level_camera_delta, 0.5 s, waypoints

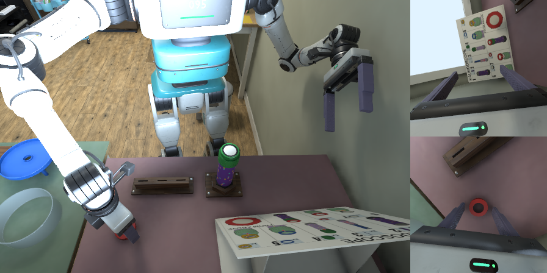R -209 620 188, 0 100 0, 79 0 -62, 82. L 370 366 382, -17 39 -91, 1 92 39, 128. Base. Camera 1386, 2 76 65, 100 -3 0

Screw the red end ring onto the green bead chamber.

R500511500500500500489 L500500500
